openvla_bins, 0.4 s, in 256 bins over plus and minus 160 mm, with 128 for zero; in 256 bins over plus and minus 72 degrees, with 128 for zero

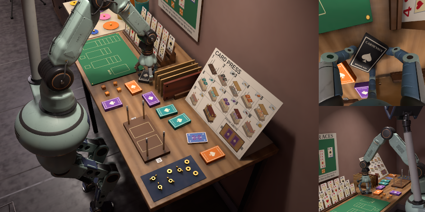R -60 -163 1661, 0 70 71, 97 18 -17, 71, tips 0 -47 147, 36 23 146, -34 22 146. Base. Camera 1079, 0 -71 -71

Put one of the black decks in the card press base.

129 118 79 127 130 130 98 128 128 128 129 126 128 126 128 128 128 128 128
